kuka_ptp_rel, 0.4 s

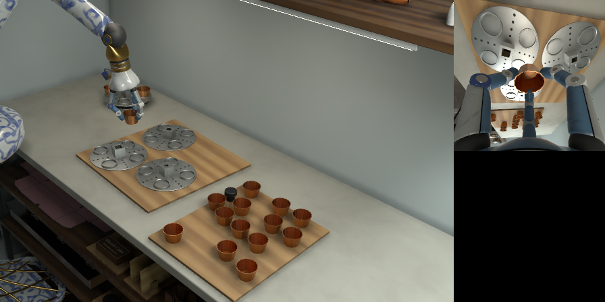R joints -10 40 -59 106 43 49 -41, 454 -280 143, 9 -14 -99, 89 -43 14, 42, tips 0 -29 146, 25 15 146, -25 14 146. Torso joints 573. Base. Camera -449 -1557 917, 63 59 -50, 70 -71 4

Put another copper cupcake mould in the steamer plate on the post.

PTP_REL {A1 -14.44, A2 0.86, A3 -3.76, A4 -1.06, A5 -1.19, A6 2.91, A7 12.97}
GRIP(27.6)
